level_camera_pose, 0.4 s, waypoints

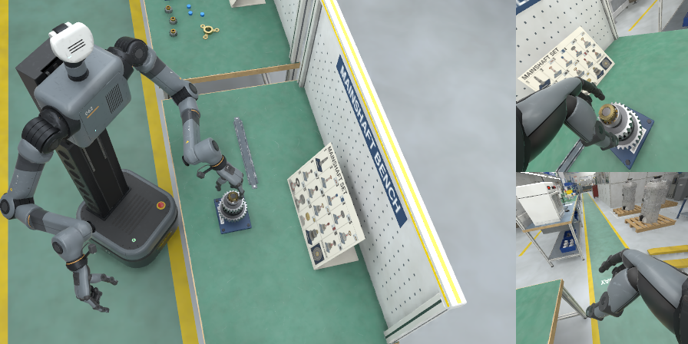R -384 1605 421, 66 74 -10, -24 8 -97, 48, tips 17 2 124, 28 90 125, 6 44 75, -13 40 66. L -4 1728 865, -5 99 -14, -96 -1 27, 50, tips 17 -1 123, 28 -91 125, 6 -43 75, -13 -40 67. Base. Camera 1922, 5 87 48, 100 -6 0
R404901355566574490476508403048t500500500i500500500m500500500r500500500 L499932466495599486404499527050t500500500i500500500m500500500r500500500 B500500500

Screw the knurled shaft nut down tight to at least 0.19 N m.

L501936465496599486402499521050
